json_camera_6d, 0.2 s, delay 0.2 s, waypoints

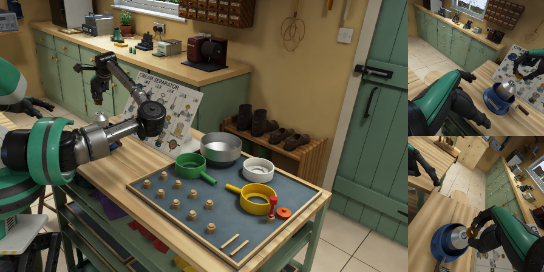R -443 -151 1418, -5 89 45, -52 -40 75, 23, tips 15 26 124, 23 65 126, 6 62 125, -10 43 56, -22 42 51. L -637 -92 1365, 78 50 37, 14 45 -88, 96, tips 15 12 123, 23 -106 124, 6 -106 125, -10 -40 66, -21 -39 60. Base. Camera 738, 5 -89 -45
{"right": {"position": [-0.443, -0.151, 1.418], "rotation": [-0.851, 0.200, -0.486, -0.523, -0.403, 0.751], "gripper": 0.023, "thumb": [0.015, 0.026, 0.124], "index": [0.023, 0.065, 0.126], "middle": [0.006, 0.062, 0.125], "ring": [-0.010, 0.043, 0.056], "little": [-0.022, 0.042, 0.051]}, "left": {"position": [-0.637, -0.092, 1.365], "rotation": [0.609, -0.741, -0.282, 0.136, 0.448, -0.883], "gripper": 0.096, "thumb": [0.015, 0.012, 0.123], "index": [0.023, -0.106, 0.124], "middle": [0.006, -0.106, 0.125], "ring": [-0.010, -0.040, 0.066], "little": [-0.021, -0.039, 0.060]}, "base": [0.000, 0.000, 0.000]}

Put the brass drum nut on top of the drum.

{"right": {"position": [-0.441, -0.136, 1.425], "rotation": [-0.857, 0.194, -0.477, -0.513, -0.410, 0.754], "gripper": 0.008, "thumb": [0.015, 0.036, 0.122], "index": [0.023, 0.058, 0.123], "middle": [0.006, 0.059, 0.124], "ring": [-0.010, 0.041, 0.056], "little": [-0.022, 0.042, 0.051]}, "left": {"position": [-0.605, -0.094, 1.380], "rotation": [0.608, -0.744, -0.276, 0.147, 0.448, -0.882], "gripper": 0.092, "thumb": [0.015, 0.007, 0.124], "index": [0.023, -0.100, 0.125], "middle": [0.006, -0.100, 0.125], "ring": [-0.010, -0.040, 0.066], "little": [-0.021, -0.038, 0.061]}, "base": [0.000, 0.000, 0.000]}
